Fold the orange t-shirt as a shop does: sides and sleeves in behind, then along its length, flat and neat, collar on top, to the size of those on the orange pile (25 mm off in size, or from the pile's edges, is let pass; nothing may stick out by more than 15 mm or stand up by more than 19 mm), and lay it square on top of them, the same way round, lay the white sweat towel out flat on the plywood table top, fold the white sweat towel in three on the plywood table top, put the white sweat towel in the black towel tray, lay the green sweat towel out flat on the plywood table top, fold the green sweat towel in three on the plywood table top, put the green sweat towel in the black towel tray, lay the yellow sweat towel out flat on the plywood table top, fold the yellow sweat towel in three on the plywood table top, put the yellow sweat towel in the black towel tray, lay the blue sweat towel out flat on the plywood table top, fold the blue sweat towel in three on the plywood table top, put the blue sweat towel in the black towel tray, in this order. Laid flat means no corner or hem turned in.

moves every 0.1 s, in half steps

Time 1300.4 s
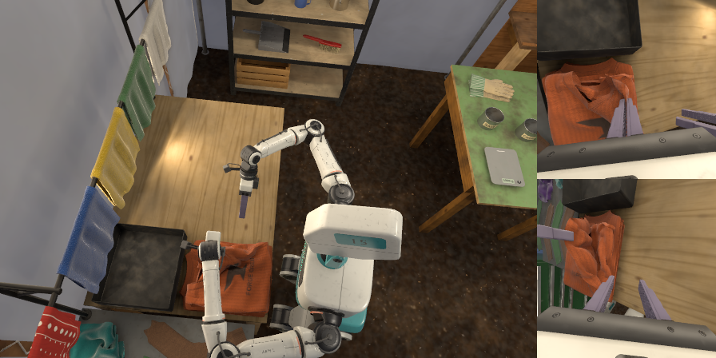C563 R492845383490586450505551586056e561803456 L467838341495596527506473596003e485786250

R496500510496500501500 L485514521490500502500
R496500510498500501505 L485516521492500501500
R496500510498500501500 L485516521492500501500
R495500509 L484518519490500502500
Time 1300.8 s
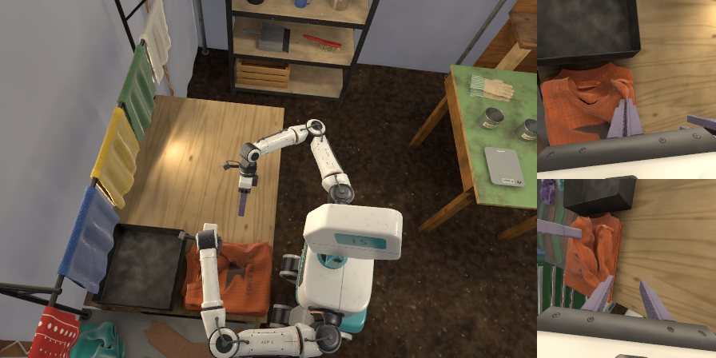C563 R491845385490585448505553585061e562803456 L463842346495598521506480598003e484786259

R495500509497500499500 L486518519490500502500
R494500511497500499500 L488516518492500501500
R494500511498500501500 L489516515490500502500
R496500510498500501504 L489518515487500501500
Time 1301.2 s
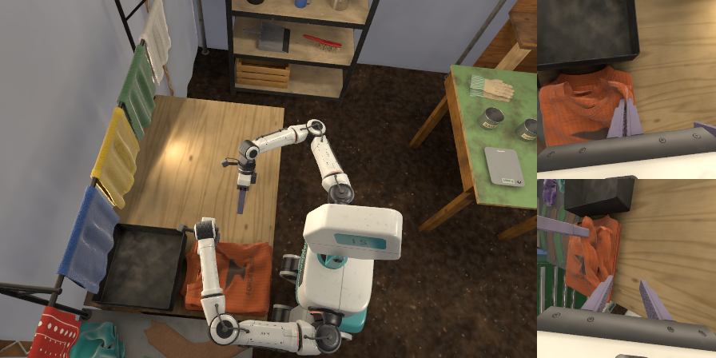C563 R490845387490584447505554584061e562804456 L461846349494599513506487599003e484786268

R495500509 L490518517486500502500
R495500509497500499505 L491518515486500502500
R495500509496500501500 L490520513486500503500
R496500510 L492520512488500503500
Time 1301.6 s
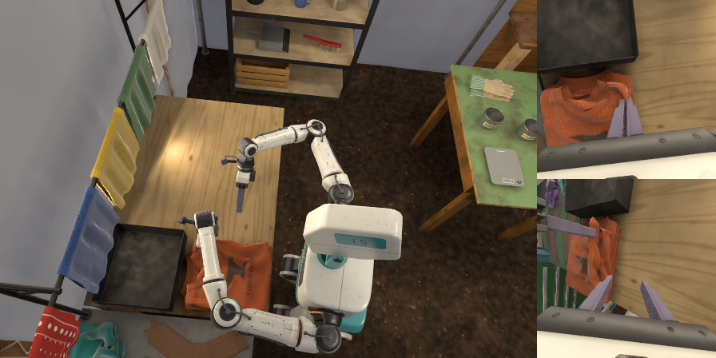C563 R489845389490583445505556583066e563804457 L458850353493600503506497600003e485787279

R496500510498500501500 L494520511487500501500
R496500510497500499503 L495518509487500501500
R495500509 L497518503487500501500
R495500509498500501500 L498518501488500503500
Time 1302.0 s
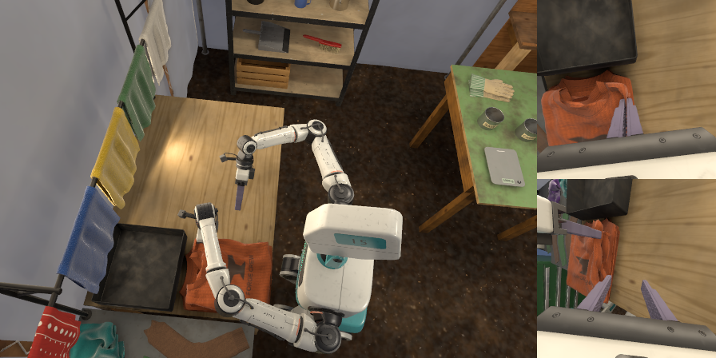C563 R488845391490582444505557582069e563804457 L457854354493600493506507600003e487788288

R497500508498500501500 L498518501490500502500
R497500508498500501503 L498516501489500500500
R497500508 L500516500487500501500
R497500508 L500514500490500502500
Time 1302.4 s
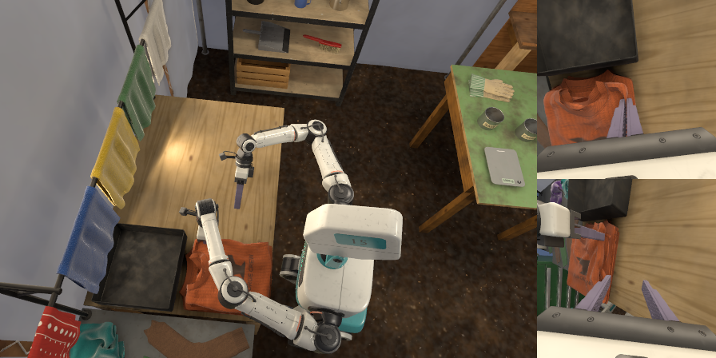C563 R487845393489581443505558581072e564805457 L457858355492599485506515599003e489790294

hold
L499502498498500501500
hold
hold
hold
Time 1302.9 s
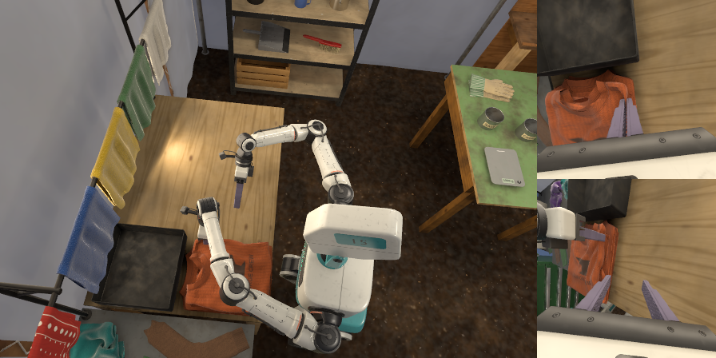C563 R487845393489581443505558581072e563805457 L457859354492598483506518598003e490790296

hold
L499506503497500499500
R500500500497500499500 L497510503496500500500
L497512503496500500500
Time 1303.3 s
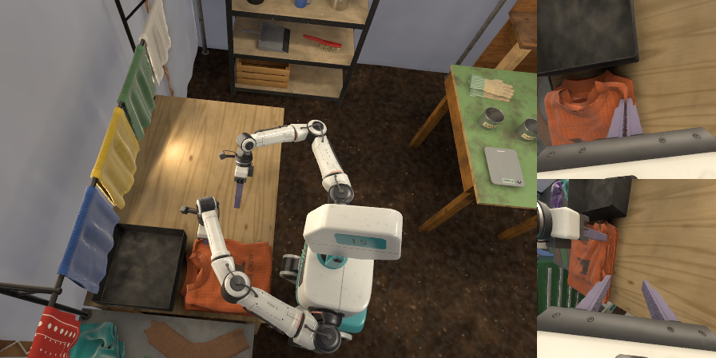C563 R487845393490581442505559581072e563805457 L457860355492598481506520598003e491791298

R498500501500500500500 L497510503496500500500
L497506503
R500500500
hold
hold
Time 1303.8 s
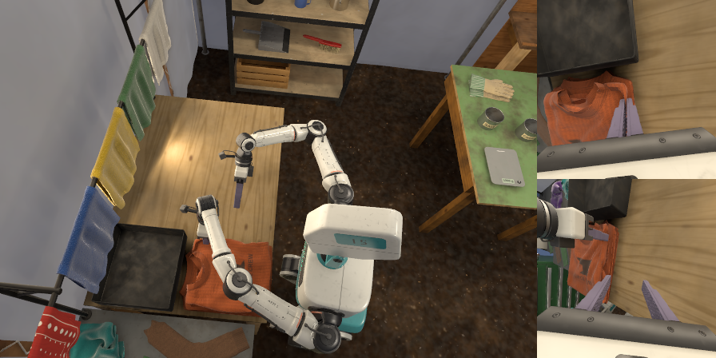C563 R487845393490581442505558581072e563805457 L456861355492598479506521598003e492792301

hold
L500500500500500500510
L501500502501500502517
L500498504
L500494506503502501515
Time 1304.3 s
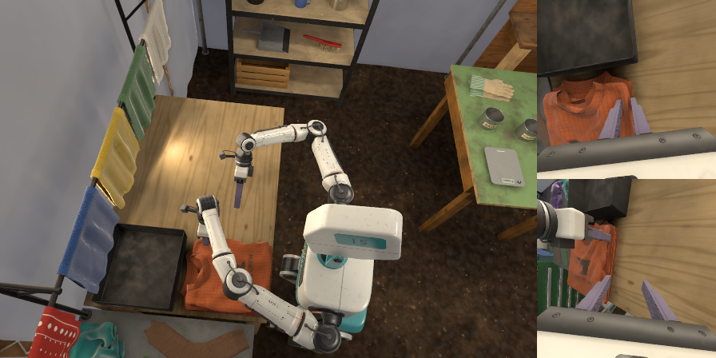C563 R487845393490581442505558581072e563805457 L456861356492598480506520598023e492792301

L500486511504502500500
L501478513504500500500
L501474508508498499500
L501474504512500497504
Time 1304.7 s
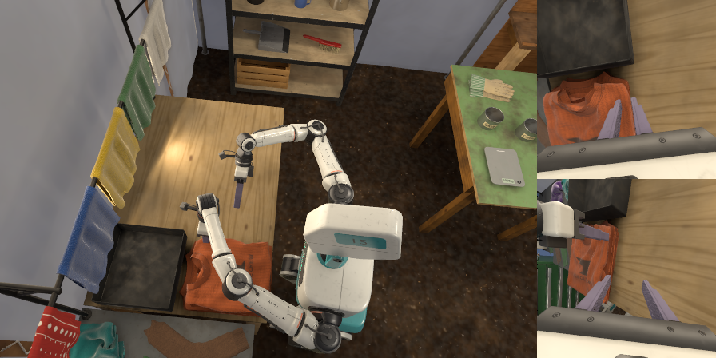C563 R487845394490581442505559581072e563805457 L457856358492599485506515599027e492790300

L500472500514500498500
L503470501517500500504
L502474499514500498500
L501478497510500498505
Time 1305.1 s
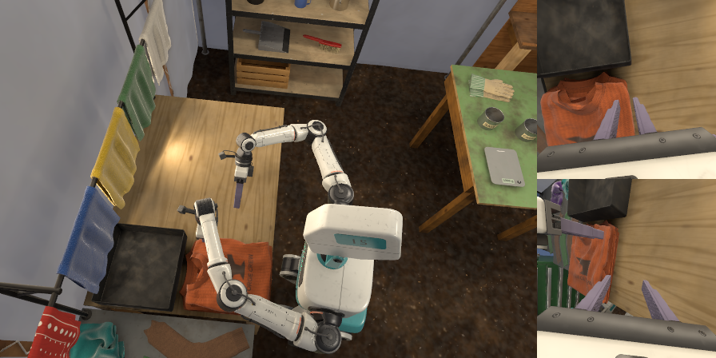C563 R487845393490581442505559581072e563805457 L457850358493600496506504600036e489787291

L499478496506500500500
L500478494504500500504
L498478490504500499500
L498480486504500499505
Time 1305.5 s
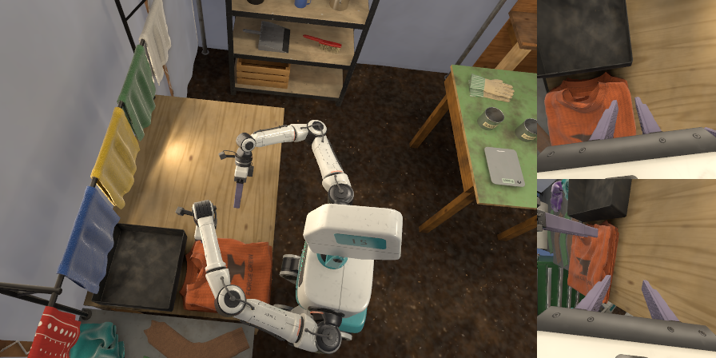C563 R487845393490581442505559581072e563805457 L456845356493600500506501600045e487785287

L497480482
L498480479502500499504
L497480477502500499500
L497482475504500499505
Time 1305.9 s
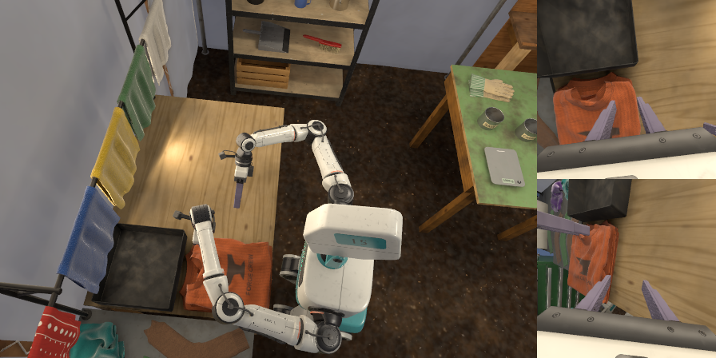C563 R487845393490581442505559581072e563805457 L456841352493600502506499600054e486783281

L497484471
L496486469503500501504
L496488469503500501500
L495488467502500499504
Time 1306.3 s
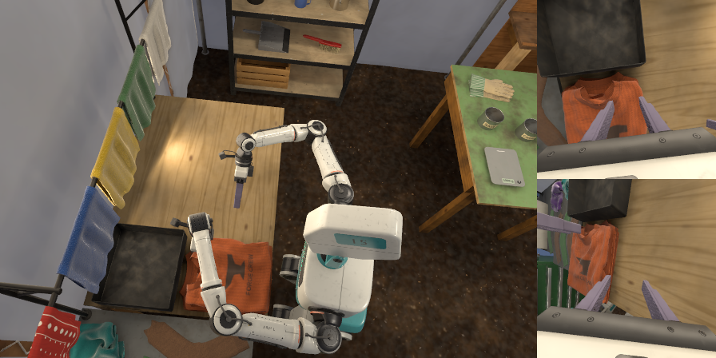C563 R487845393490581442505559581072e563805457 L455838345493600504506496600062e485781273

L495490465502500499500
L495492465502500499503
L495494467502500499500
L494494470502500499503
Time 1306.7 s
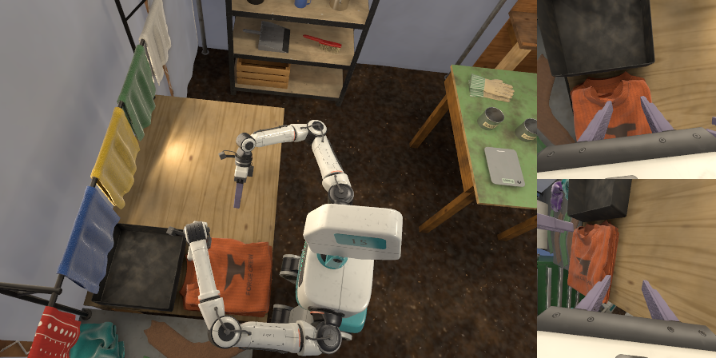C563 R487845393490581442505559581072e563805457 L454836338493600506506495600068e485781265

L494496470502500499500
L494496470502500499500
L497498471
L497500475
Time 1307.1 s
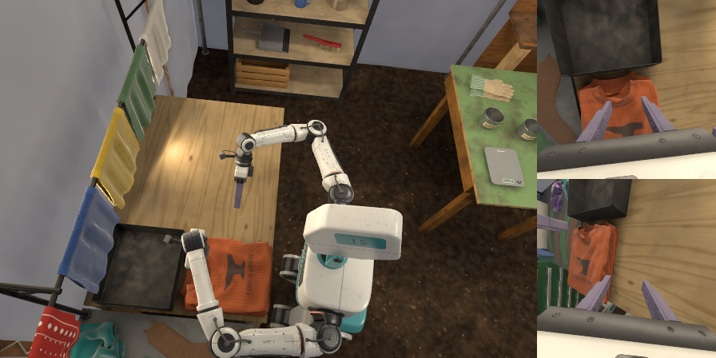C563 R487845393490581442505559581072e563805457 L453835331493600507506493600068e485781258

L498500486
L499500496500500500503
L500500500
hold
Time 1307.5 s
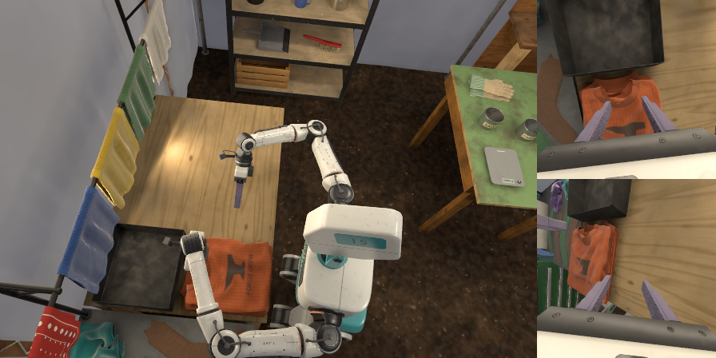C563 R487845393490581442505558581072e563805457 L453835330493599507507493600071e485781256

L500500500
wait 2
L500502500499494498500
L501504497499486498496
L500506496499484498500
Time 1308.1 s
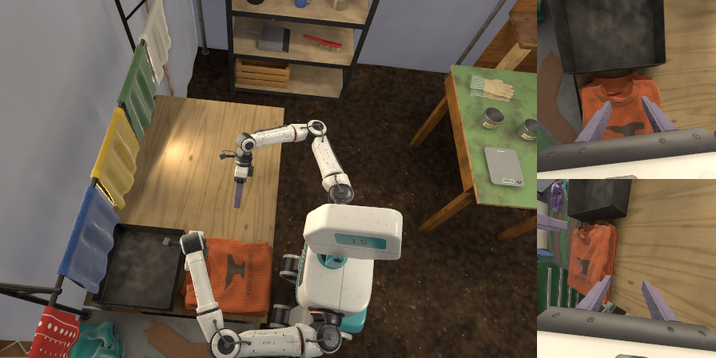C563 R487845393490581442505558581072e563805457 L453836330494600506502494600071e485781257

L500506496499482498494
L500508496499480498500
L501508497499480498500
L500508496499478496500
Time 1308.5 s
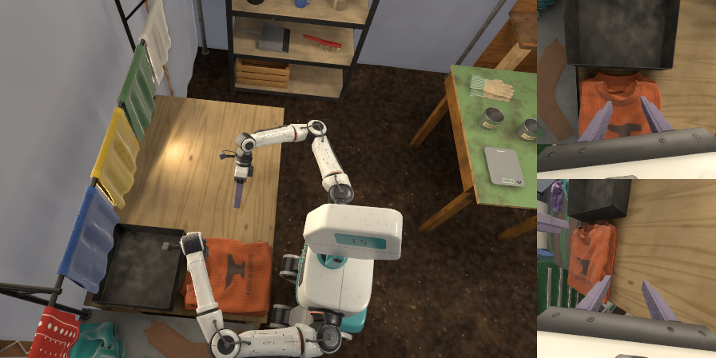C563 R487845393490581442505558581072e563805457 L453837329494600505487494599065e485782257

L502508495499476496495
L502508495499476498500
L500508496499476498500e502494499
Re503494501 L500510496499474496500
